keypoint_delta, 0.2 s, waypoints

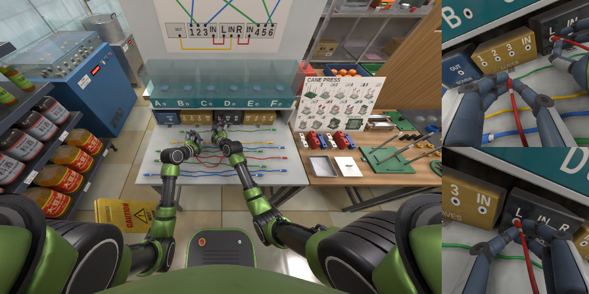R -8 632 605, 1 15 99, 91 -42 6, 0, tips 0 -3 144, 12 20 147, -12 3 142. L -132 627 516, 2 34 94, 91 39 -16, 4, tips 0 2 149, 12 -19 147, -12 -19 149. Base. Head 0 55. Camera 1503, 0 82 57, 100 0 0

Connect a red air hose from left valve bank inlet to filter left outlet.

R501500501496501499504498500t500493500i500497500m500510504 L500500500497498501505502499t500487494i500500500m500521492 B500500500
